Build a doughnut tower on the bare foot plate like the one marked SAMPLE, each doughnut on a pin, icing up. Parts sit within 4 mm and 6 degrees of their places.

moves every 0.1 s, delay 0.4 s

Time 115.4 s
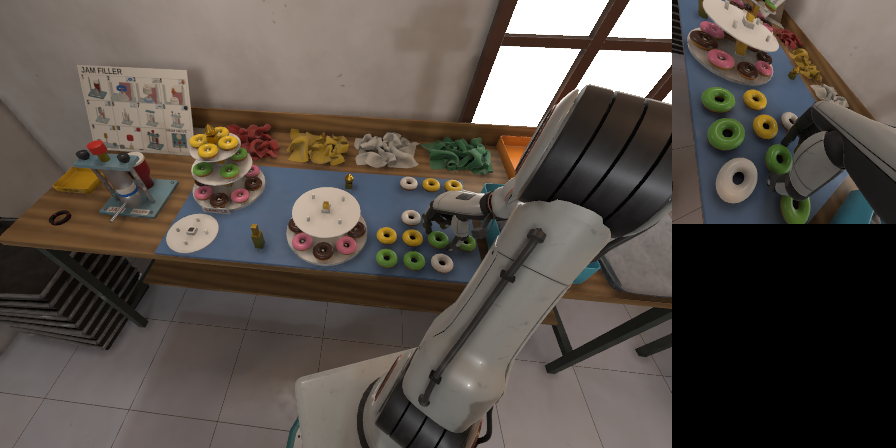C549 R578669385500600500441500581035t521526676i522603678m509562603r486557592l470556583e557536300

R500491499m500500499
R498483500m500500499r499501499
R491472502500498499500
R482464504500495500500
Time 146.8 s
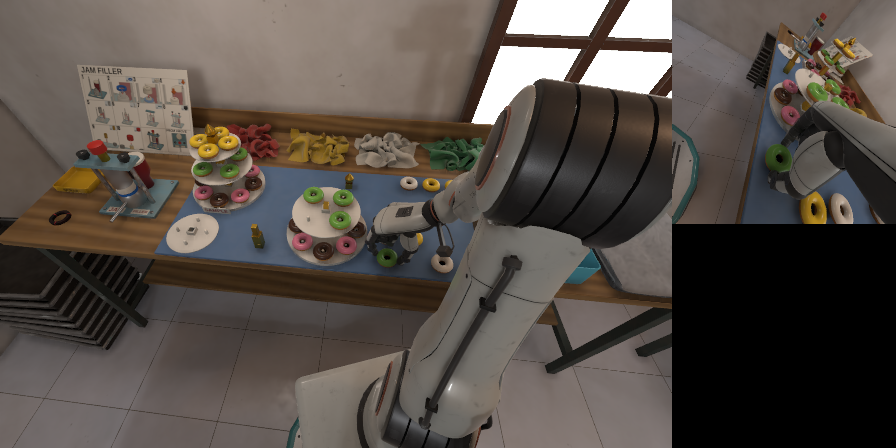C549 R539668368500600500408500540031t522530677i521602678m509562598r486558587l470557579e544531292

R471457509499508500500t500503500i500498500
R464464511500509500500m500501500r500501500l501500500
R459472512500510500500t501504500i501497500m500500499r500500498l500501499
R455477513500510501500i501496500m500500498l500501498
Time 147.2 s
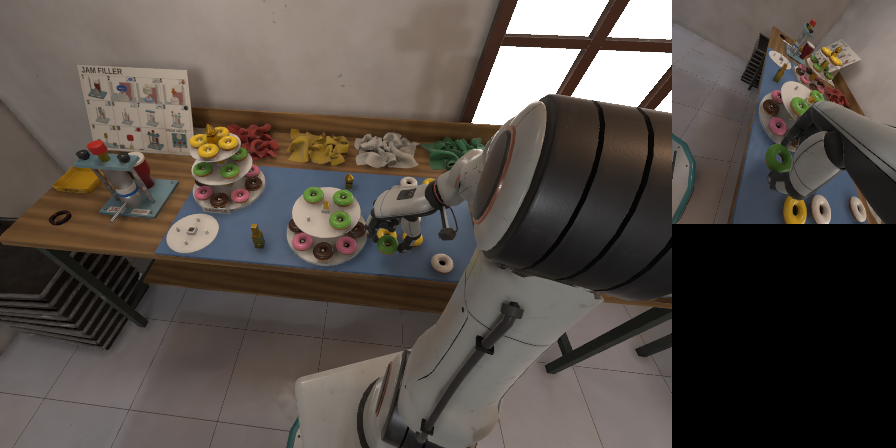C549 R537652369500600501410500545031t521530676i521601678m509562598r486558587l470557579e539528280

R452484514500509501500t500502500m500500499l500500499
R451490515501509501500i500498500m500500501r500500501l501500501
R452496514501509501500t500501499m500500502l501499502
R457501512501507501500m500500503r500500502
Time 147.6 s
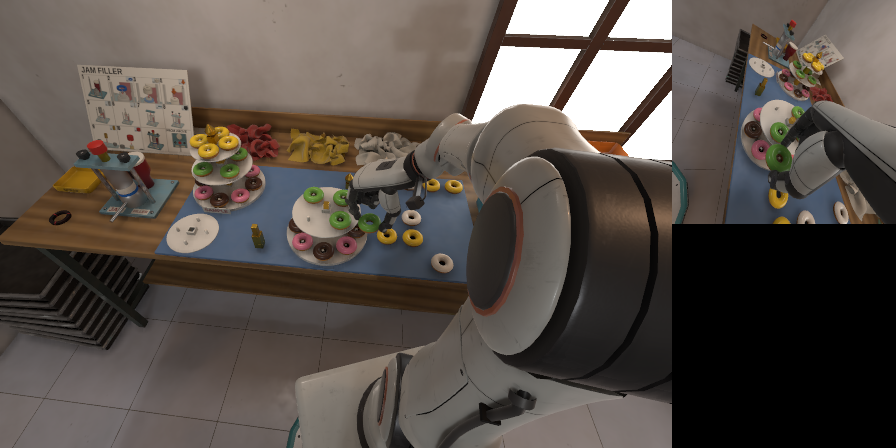C549 R519634374501600499419501558030t521531677i522602678m509562598r486558587l470557579e534527267

R463504511502505501500t500501500r500500502l500500502
R470506509502504501500m500500502
R478508506i500499499m500500502r500500502l500500501
R486509504501501501500t500501500
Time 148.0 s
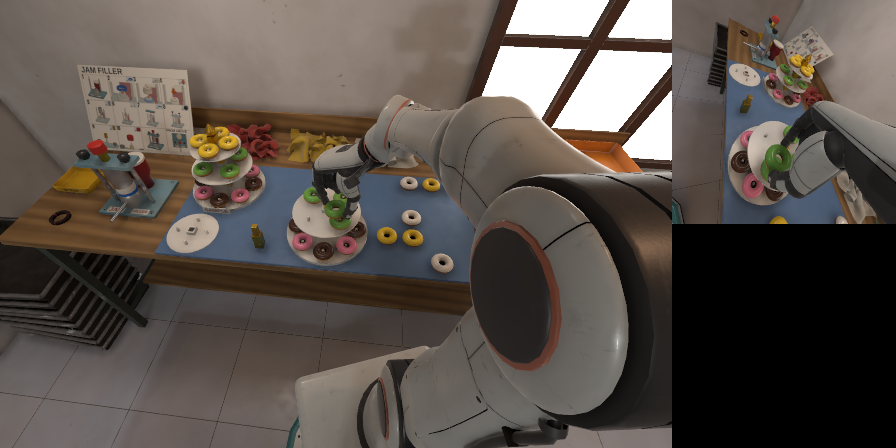C549 R501630380501600499426502568030t521530677i522601678m509562599r486558588l470557580e535527267

R493507502l501499501
R498505500m500500501
Rt501503499i500498500m499500500
Rt501504499i500497500m500500498r499500498l500501498
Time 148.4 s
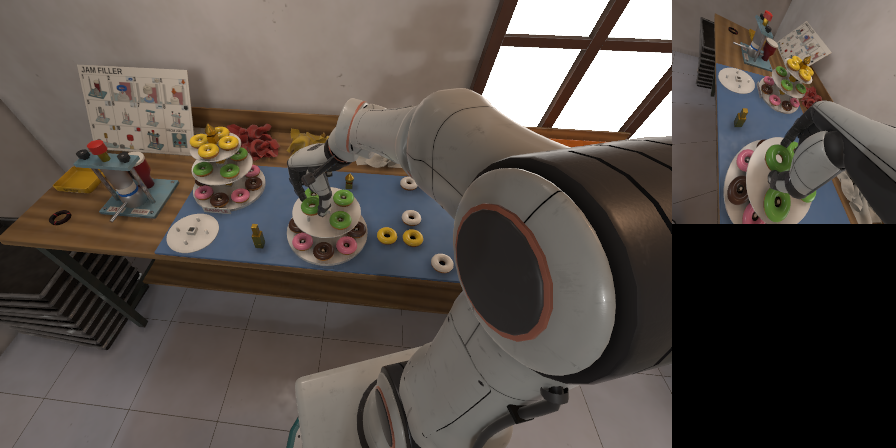C549 R486633384501600499431501572030t521530677i522601678m509562602r486558591l470556582e534527273

Ri500496500m500500497r499500497l500501497
Rt500503500m500500496r500501496l500501497
R501501500t500502500i500497500
R501506499t500501500i500498500m500500499r500500499
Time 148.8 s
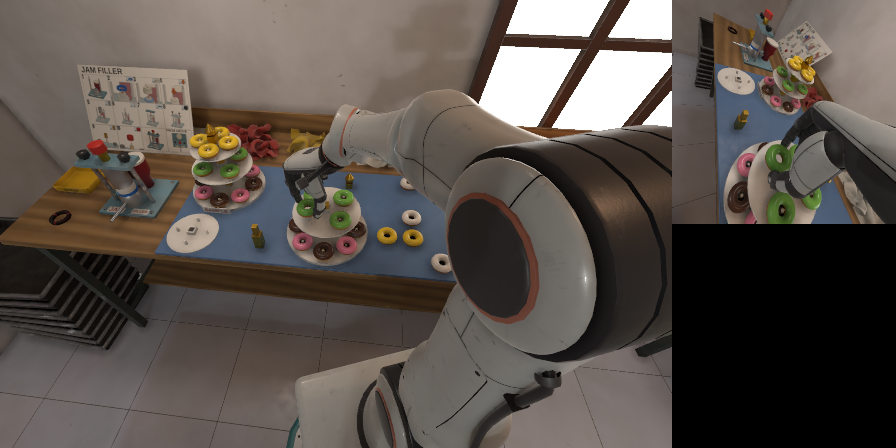C549 R485635384501600500431500572030t521530677i522601678m509562603r486558591l470555583e534527274

R501511498i500499500m500500501r500500501l501500501
R500513498m500500502r500499502
R501514499t500501500m500500503l501499502
R501512500r500500502
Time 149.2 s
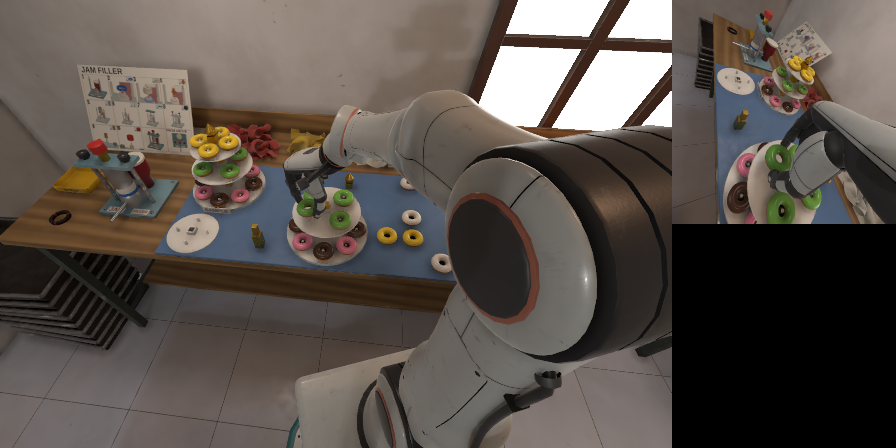C549 R485635385500600500431500572029t522531677i522601678m509562598r486558587l469557579e534528274

R501510500m500500502
R500507499i500499500r500500502l500500501
R500504499m500500502l500500501
Rl500500501
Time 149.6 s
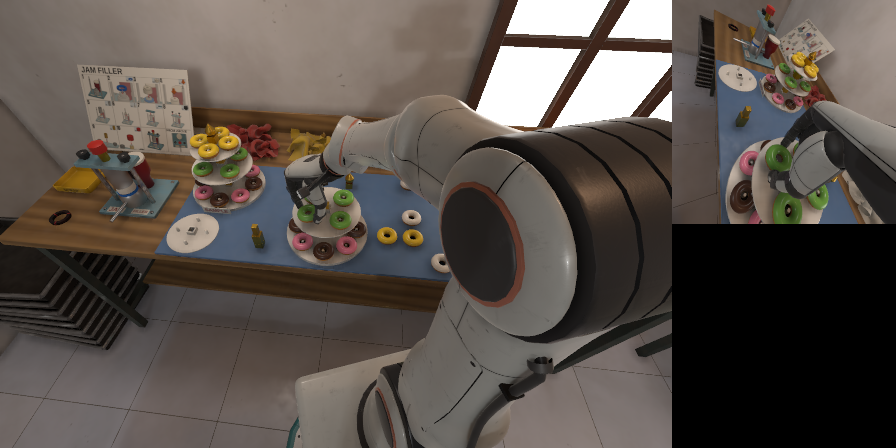C549 R485641384500600500431500572029t522531677i522601678m509562600r486558589l470556580e533528276

Rt499500500
hold
R501500499
Ri500499500
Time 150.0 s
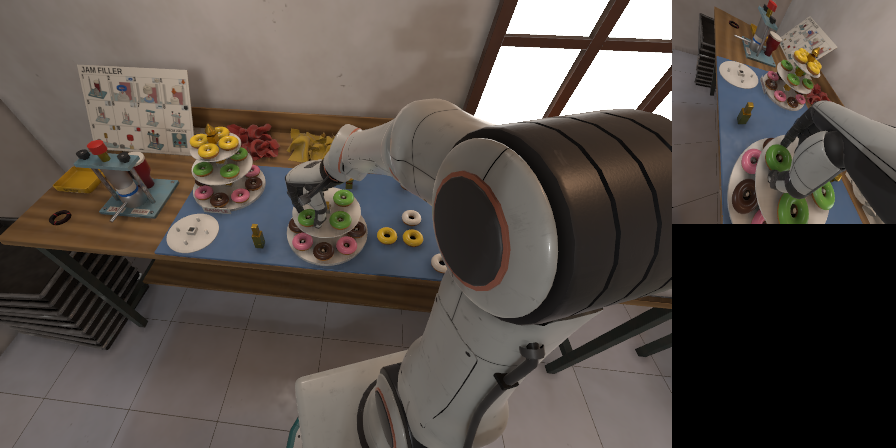C549 R485644384500600500431500572030t522531677i522601678m509561602r486558591l470556582e533528278

Ri500499500
Rt500499500i500501500
hold
Rt500498500i500502500
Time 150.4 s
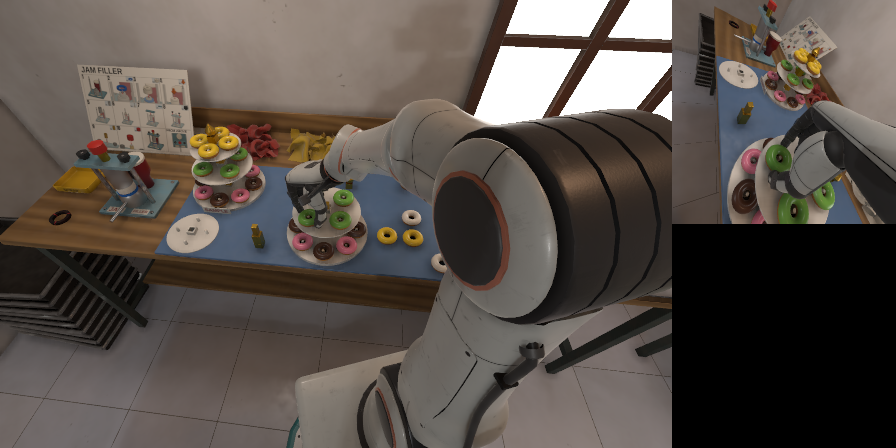C549 R485644384500600500431500572030t521530677i522601678m509561603r486558591l470556583e533528278

Rt500497500i500503500
Rt501494500i500507500
Rt501490500i500511500m500500501r500500501l500500501
Rm500500502r500500502l500500502
Rt500495500
hold
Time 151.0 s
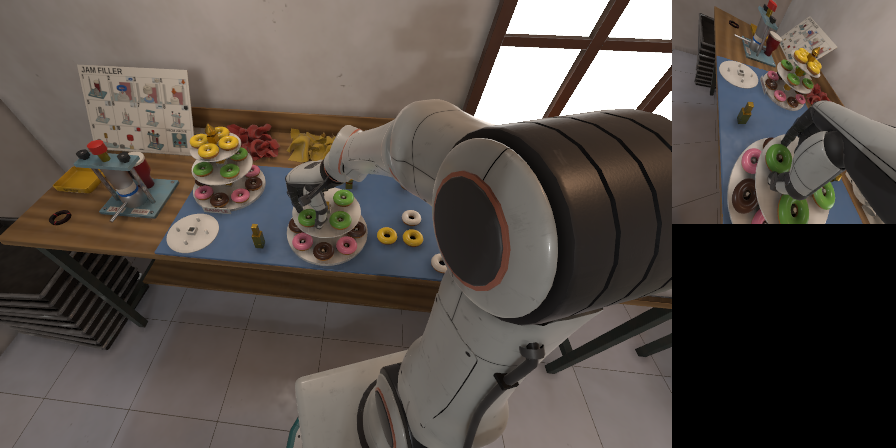C549 R485644384500600500431500572035t521527677i522605679m509561603r486558591l470556583e533528278

hold
R500498500
R500491500
R499483500
R490478499499495500500
R479478498499489500500
